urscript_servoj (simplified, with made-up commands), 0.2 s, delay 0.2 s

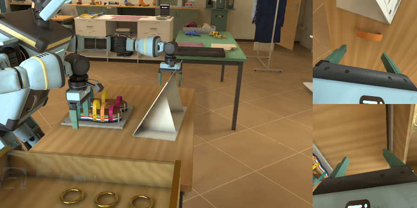R joints 124 75 -91 125 -85 93 -129, 398 -345 165, 0 0 -100, 0 -100 0, 101. L joints 110 33 -80 44 82 -91 -82, 665 373 100, -1 -1 -100, -100 6 0, 104. Torso joints 406. Base. Camera 803 -1374 636, -11 93 -35, 99 13 2
right: servoj([2.1561, 1.3011, -1.5862, 2.1873, -1.4880, 1.6274, -2.2486])
right: rq_move(20)
left: servoj([1.9262, 0.5683, -1.4031, 0.7750, 1.4391, -1.5823, -1.4284])
left: rq_move(14)
set_torso([0.406])
set_base([0.000, 0.000, 0.0000])

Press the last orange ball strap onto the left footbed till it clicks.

left: servoj([1.9130, 0.5811, -1.3863, 0.7924, 1.4548, -1.5753, -1.3944])
